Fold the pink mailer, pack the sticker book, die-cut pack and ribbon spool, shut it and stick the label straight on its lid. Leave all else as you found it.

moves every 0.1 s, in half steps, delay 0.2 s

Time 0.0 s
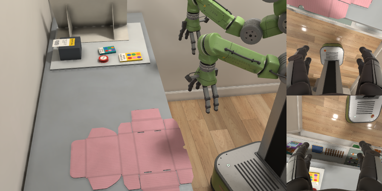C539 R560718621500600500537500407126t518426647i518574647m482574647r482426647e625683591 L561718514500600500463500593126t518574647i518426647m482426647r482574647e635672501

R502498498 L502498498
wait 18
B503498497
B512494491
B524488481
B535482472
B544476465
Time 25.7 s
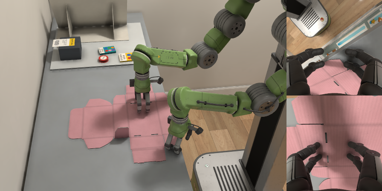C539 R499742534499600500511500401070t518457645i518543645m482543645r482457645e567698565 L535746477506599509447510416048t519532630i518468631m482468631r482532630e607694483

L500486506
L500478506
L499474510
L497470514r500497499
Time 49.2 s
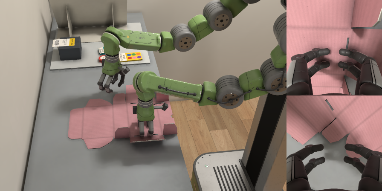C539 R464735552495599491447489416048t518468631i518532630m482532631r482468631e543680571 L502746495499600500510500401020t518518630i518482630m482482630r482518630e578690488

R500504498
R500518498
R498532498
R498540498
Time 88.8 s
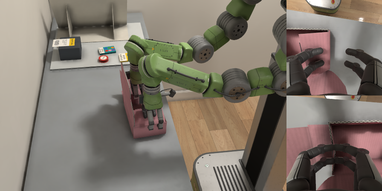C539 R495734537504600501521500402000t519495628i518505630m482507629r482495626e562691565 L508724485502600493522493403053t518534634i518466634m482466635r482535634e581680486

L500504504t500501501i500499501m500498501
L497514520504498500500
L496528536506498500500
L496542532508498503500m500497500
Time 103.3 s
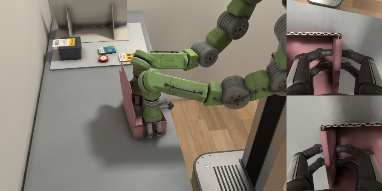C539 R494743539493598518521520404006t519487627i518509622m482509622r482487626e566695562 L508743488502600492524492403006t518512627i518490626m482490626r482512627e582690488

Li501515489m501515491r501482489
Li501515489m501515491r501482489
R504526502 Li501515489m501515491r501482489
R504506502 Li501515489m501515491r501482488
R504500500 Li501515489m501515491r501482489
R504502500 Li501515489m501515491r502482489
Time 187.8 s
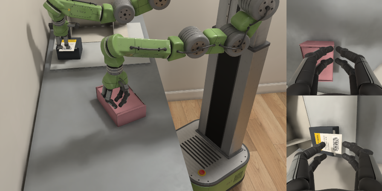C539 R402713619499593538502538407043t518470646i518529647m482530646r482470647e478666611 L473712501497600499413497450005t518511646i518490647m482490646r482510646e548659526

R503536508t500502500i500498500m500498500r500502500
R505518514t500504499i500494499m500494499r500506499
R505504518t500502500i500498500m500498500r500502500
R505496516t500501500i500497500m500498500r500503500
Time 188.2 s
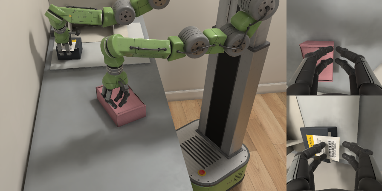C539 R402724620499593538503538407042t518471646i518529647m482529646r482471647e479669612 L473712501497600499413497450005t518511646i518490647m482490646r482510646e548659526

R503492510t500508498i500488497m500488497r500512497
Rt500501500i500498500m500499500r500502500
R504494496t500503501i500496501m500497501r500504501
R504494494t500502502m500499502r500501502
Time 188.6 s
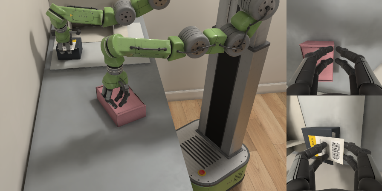C539 R402723623499593538503538407028t518477645i518521645m482522645r482479645e479670613 L473712501497600499413497450005t518511646i518490647m482490646r482510646e548659526

R505494492i500496501r500504501
R504494494t500505500i500495500m500495500r500505500
R506494494t500506500i500494500m500495500r500506500
R504494494t500506500m500495500
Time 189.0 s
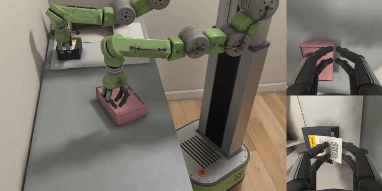C539 R402723622499593538503538407024t518479647i518519647m482520647r482481647e479670613 L473712501497600499413497450005t518511646i518490647m482490646r482510646e548659526

R505494492t500506500i500494500m500495500r500506500
R505494492t500506500m500495500
R504494494t500506498i500491497m500491497r500509497
R504496494t500507497i500489495m500490496r500511495
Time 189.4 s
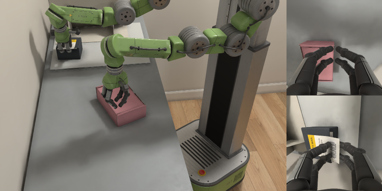C539 R402722620499593538503538407011t518486647i518513647m482515647r482487647e479669612 L473712501497600499413497450005t518511646i518490647m482490646r482510646e548659526

R505496492t500504498i500492497m500493497r500510496
Rt500506498i500493498m500494498r500512496
R506498494t500507497i500493497m500494498r500513495
R506492500t500508497i500492497m500493498r500514495
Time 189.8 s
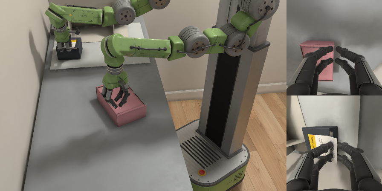C539 R402721620499592538503538408002t518490646i518507645m482508645r482488647e479669612 L473712501497600499413497450005t518511646i518490647m482490646r482510646e548659526

R505484508t500508497i500491496m500492497r500515494
R505472512t500509496i500490495m500492496r500515493
R505462516i500489495m500491496r500514493
R505454518t500508496i500488494m500490495r500514493
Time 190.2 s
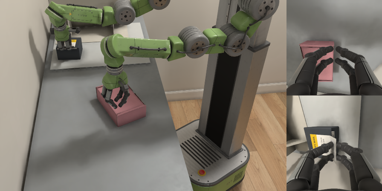C539 R402720621499592538503538408000t518492645i518506645m482506645r482492646e479669612 L473712501497600499413497450005t518511646i518490647m482490646r482510646e548659526

R505448522t500509496i500487494m500489495r500515493
R503444522t500510495i500487493m500488494r500516492
R503440522t500511494i500487493m500487493
R505436518t500512494i500485493m500486493r500517491
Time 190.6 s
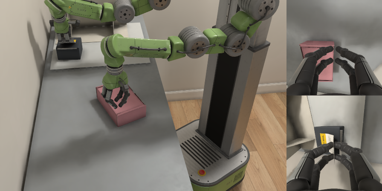C539 R402710625499593537503538407000t518493645i518504644m482505644r482494645e478668614 L473712501497600499413497450005t518511646i518490647m482490646r482510646e548659526

R505434514i500484492m500485493r500518490
R503440508t500513493i500483491m500484492r500519489
R506452498500498500500t500514493i500482490m500483491r500521488
R524474476502478504500t500515492i500481489m500482490
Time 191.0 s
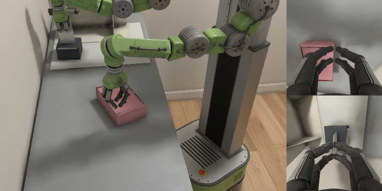C539 R402698629499593538503538407000t518493645i518504644m482505644r482494645e477662616 L473712501497600499413497450005t518511646i518490647m482490646r482510646e548659526

R543492453506458506500t500516491i500480488m500481489r500523486
R567504426507446509500i500479488m500479489r500524486
R582504407505444508500t500517490i500478487m500479488r500525485
R591506398505444508500t500518490i500477486m500478487r500526484
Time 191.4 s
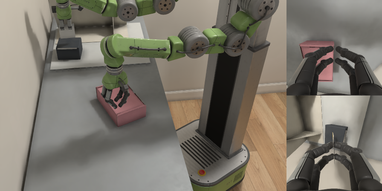C539 R407693622488592538520540410000t518493645i518504644m482505644r482494645e482665614 L473712501497600499413497450005t518511646i518490647m482490646r482510646e548659526

R589506398505444508500t500518489i500476485m500476486r500527483
R587508398506444506500t500519489i500475484m500475485r500527482
R585510399506444506500t500520488i500474483m500474484r500528481
R585508399505444508500i500473482m500474483r500529480
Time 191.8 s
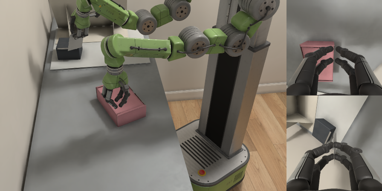C539 R424694601467589532551545427000t518494645i518504644m482505644r482494645e502680607 L473712501497600499413497450005t518511646i518490647m482490646r482510646e548659526

R585508399505444508500t500521487i500472481m500473482r500530479
R587508400505444508500t500522486i500471480m500472481r500531478
R587508400506444506500
R585508399506444506500t500523485i500470479m500471480r500533477
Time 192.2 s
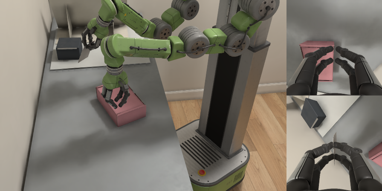C539 R441696580451585519572552454000t518494644i518504644m482505643r482495645e520689605 L473712501497600499413497450005t518511646i518490647m482490646r482510646e548659526

R583508399503444508500
R577514397503444508500
R569518396503444508500
R555520403503444508500
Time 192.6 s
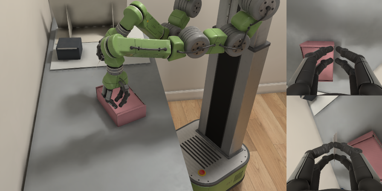C539 R458698559442581500581558488000t518494644i518504644m482505643r482495645e532695605 L473712501497600499413497450005t518511646i518490647m482490646r482510646e548659526

R540522414503444508500
R527520434503444508500
R517516453503448508500
R508508476502466506500
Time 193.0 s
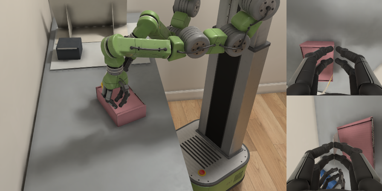C539 R468702539441578480575563522000t518494644i518504644m482505643r482495645e537699604 L473712501497600499413497450005t518511646i518490647m482490646r482510646e548659526

hold
hold
R502500500
R504502502
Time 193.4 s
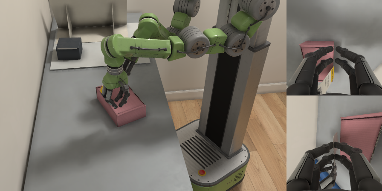C539 R470704534443576469567565537000t518494644i518504644m482505643r482495645e538701606 L473712501497600499413497450005t518511646i518490647m482490646r482510646e548659526

R513510509498500498500
R523522516 L502498506
R533534520496500504500 L496502526
R541542523495500508500 L489506547
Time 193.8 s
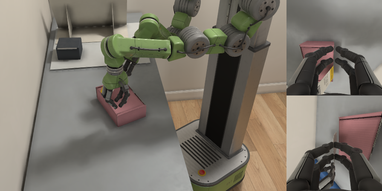C539 R471705535444577468567564537000t518494644i518504644m482505643r482495645e539701608 L473712501497600499413497450005t518511646i518490647m482490646r482510646e548659526

R541546523493500512500 L481508573
R535548520491500513500 L476510589
R527550516491500515500 L474518594
R521546511491500515500 L476526587
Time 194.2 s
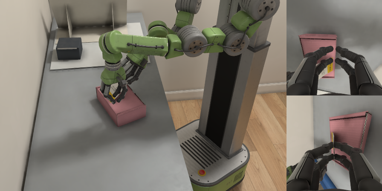C539 R479714539439572466563570534000t518494644i518504644m482505643r482495645e547706619 L470714512497600499413497450005t518511646i518490647m482490646r482510646e547660530

R514528507493500512500 L484536559500502502500
L494546528
Re500488502 L501542508
Rt500518490i500476486m500477487r500526484 L502532500
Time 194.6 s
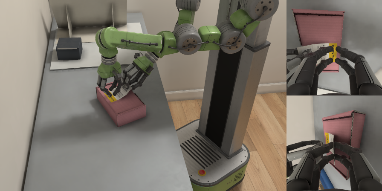C539 R482722541433564462557577530000t518494644i518504644m482505643r482495645e553708631 L465721528497600498413497451005t518511646i518490647m482490646r482510646e543663538

Rt500506497i500491496m500492496r500510495 L502518498
R502498500t500499500i500501500m500501500r500499500 L502510500
Rt500499500i500501500 L504512500
Rt500501500i500500499m500499500r500501500 L502514500
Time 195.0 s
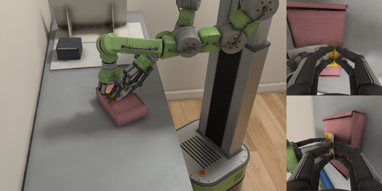C539 R482722541433564462556577530000t518493645i518504644m482505644r482494645e553708631 L465726528497600499413496451005t518511646i518490646m482490646r482510646e543666538

Rt500500499i500500499m500499499r500501499 L502516500i500499501m500499501
Rt500498499i500502499m500501499r500499499 L502518500
Rt500490500i500511501m500510501r500490500 Li500498501
R502498500t500494501i500508501m500507501r500493500 Lr500501501
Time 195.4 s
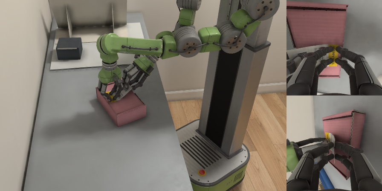C539 R482722541433564462556577530000t518492645i518506644m482507644r482492645e553708631 L465726528496600498413496451005t518511646i518490646m482490646r482510646e543666538

R502496502t500491502i500513502m500511502r500490501 Lr500502501
R502496502t500493502i500514501m500509502r500491501 Li500498502
Rt500493501i500514500 Lt500500501m500499502
R504498504i500511500m500505501
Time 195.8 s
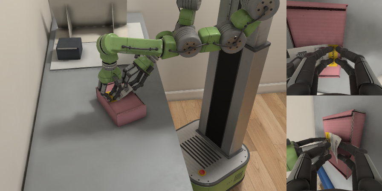C539 R482721541433564462556577530019t518483646i518518646m482516645r482483646e553708631 L465726528496600499413496451005t518510646i518490646m482490646r482509646e543666538

R508498507 L504518500
R512498507
R515498509i500504499 Lt500501500r500502501
R519496513502500498500i500503499 Li500499502
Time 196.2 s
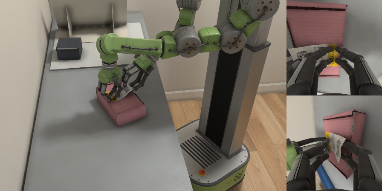C539 R482721541433563462556577530033t518477646i518527647m482522646r482478646e553708631 L465726528496600499413496451005t519510647i518489646m482489647r482510646e543666538

R526492524504500494500i500498499 Lt500502500r500501500
R530492532507502488500t500498500i500496500m500502500r500498500 L504518500i500498502
R529490546509502483500 L504514500i500497502r500499500
R522486558511500481500t500496500i500500501m500504500r500496500 L504508500t500499500
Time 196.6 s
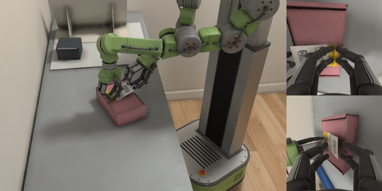C539 R487720545435566463558575531035t518477646i518528646m482523646r482477646e554707634 L465726528496600499413496451004t519511647i518491646m482490647r482512647e543666538

R509484551509502481500e510482507 L502500500t500499500i500496502e504506500
R499484538507506480500t500497500i500502500m500503500r500497500 L508492505i500496502m500497501r500498500
R494484530507510480500t500496500i500503500m500504500r500496500 L526492526i500496502r500499500
R492484528509510483500t500497500 L543498543i500499500m500500499
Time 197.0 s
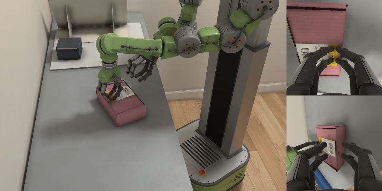C539 R490718555444576468568565535037t518473646i518527647m482526646r482474646e556705638 L465726528497600499413497451005t519510647i518490647m482490647r482511647e543666538

R490482527507510482500t500495500i500505500m500505500r500495500 L538508537i500501499
R488484527507508482500t500498500i500503500m500503500r500497500 L519514517i500502498
R484486525507508482500t500495500i500506500m500506500r500494500 L506514502
R478488523507508482500t500498500i500503500m500503500r500497500
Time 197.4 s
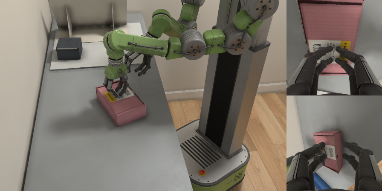C539 R489715561453585475578553533046t518469646i518531647m482531647r482469646e555702632 L471726535496600498413496451005t519510647i518490647m482489647r482510647e550671541

R477490520507510480500t500494500i500506500m500506500r500494500 L502502498
R475490520507510480500t500497500i500503500m500503500r500497500 L506494502
R475488518507508482500t500493500i500507500m500507500r500493500 L527492514
R477486518507508482500t500498500i500502500m500503500r500497500 L548494525
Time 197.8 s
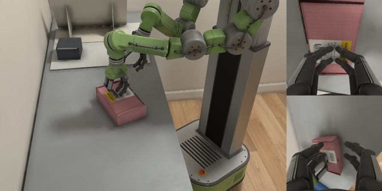C539 R484713566464592482587540530055t518464646i518536647m482535647r482465646e550699626 L471726535496600499413496451005t519510646i518490646m482489646r482510647e550671541

R479486519507508482500t500494500i500507500m500507500r500493500 L543506521
R477488518507508484500t500498500i500503500m500502500r500497500 L521514509
R473490516507510484500t500493500i500507500m500507500r500493500 L504514500
R469492514507510482500t500498500i500502500m500502500r500498500
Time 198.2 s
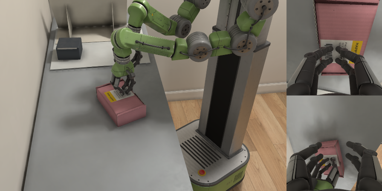C539 R479710570476596489593527527066t518459646i518541647m482541647r482459646e544692620 L478727539496600499413496451005t519510647i518489646m482489647r482510647e556675543

R469492516507508482500t500493500i500507500m500507500r500493500 L502502498
R471490516507508482500t500498500i500502500m500502500r500498500 L504494500r500501500
R475490516507508482500t500493500i500507500m500507500r500493500 L517492509
R477488518507508484500t500498500i500502500m500502500r500498500 L531496516
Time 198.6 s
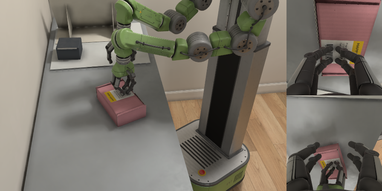C539 R473709574488599495597513522077t518454647i518546647m482546647r482454646e537684616 L478727539497600499413496451005t519510646i518489646m482489646r482510647e557675543

R477488518505506488500t500493500i500507500m500507500r500493500 L529506512
R477488518503504492500t500499500i500502500m500502500r500498500 L516512505
R475490516t500494500i500507500m500507500r500493500 L504512502
R475492516t500499500i500501500m500501500r500499500 L502508500t500502500i500498500m500498500r500502500
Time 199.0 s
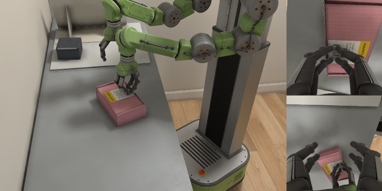C539 R467707578499600500599501517087t518448647i518551647m482551647r482449647e531674614 L482727541496600499413496451005t519510646i518489646m482489647r482511647e561677544

R475492516t500494500i500506500m500506500r500494500 L502496500t500503500
R475490516500502500500t500494500i500506500m500506500r500494500 L502478500t500505500i500496500m500496500r500504500
R485492511 L502452498500500498500
L505436490t500503500i500497500m500497500r500503500
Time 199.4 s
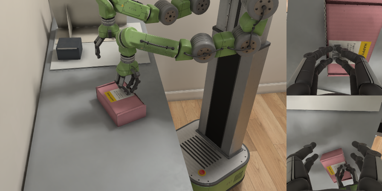C539 R462705581500600500599500517096t518444647i518556647m482556647r482444647e526671614 L482726541497600499413497451008t519512646i518488646m482488646r482512646e561677544

L516436467502500498500r500502500
L526444442t500503500i500496500m500497500r500503500
L533460424t500502500
L536474416500500498500t500503500i500497500m500497500r500503500
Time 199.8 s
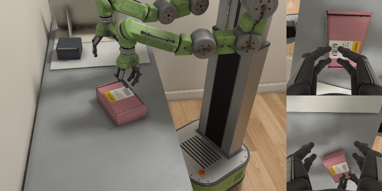C539 R460704582500600499599500516104t518440647i518560647m482560647r482440647e525670614 L484714537498600499413498451015t519516646i518485646m482485646r482515646e560671543

L536480414i500497500m500497500r500503500
L536480416500500498500t500503500i500497500m500496500r500504500
L538480414500500498500i500497500
L536480418t500503500i500497500m500497500r500503500
